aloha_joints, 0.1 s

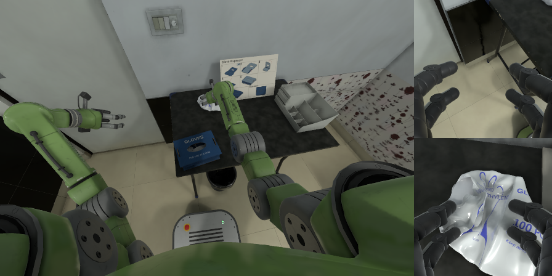R joints -5 29 40 29 27 -67 96, 797 -104 803, 63 18 -75, 27 -96 0, 60, tips 19 -38 147, 18 38 147, -18 39 146, -18 -38 147. L joints 35 -18 90 53 79 -122 87, 558 345 951, 61 -29 -73, -43 -90 0, 60, tips 18 38 146, 18 -38 147, -18 -38 147, -18 38 147. Torso joints 576. Base. Head -7 56. Camera 105 -7 1411, 55 -7 -83, -12 -99 0
[0.603, -0.307, 1.578, 0.926, 1.377, -2.136, 1.522, 0.48, 0.018, 0.038, 0.146, 0.018, -0.038, 0.147, -0.018, -0.038, 0.147, -0.018, 0.038, 0.147, -0.087, 0.502, 0.706, 0.498, 0.468, -1.172, 1.672, 0.48, 0.019, -0.038, 0.147, 0.018, 0.038, 0.147, -0.018, 0.039, 0.146, -0.018, -0.038, 0.147, 0.576, 0.000, 0.000, 0.000, -0.118, 0.979]

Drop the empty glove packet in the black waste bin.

[0.603, -0.306, 1.578, 0.925, 1.377, -2.136, 1.522, 0.48, 0.018, 0.038, 0.146, 0.018, -0.038, 0.147, -0.018, -0.039, 0.147, -0.018, 0.038, 0.147, -0.087, 0.514, 0.662, 0.487, 0.454, -1.118, 1.647, 0.48, 0.019, -0.038, 0.147, 0.018, 0.038, 0.147, -0.018, 0.039, 0.146, -0.018, -0.037, 0.147, 0.576, 0.000, 0.000, 0.000, -0.116, 0.979]
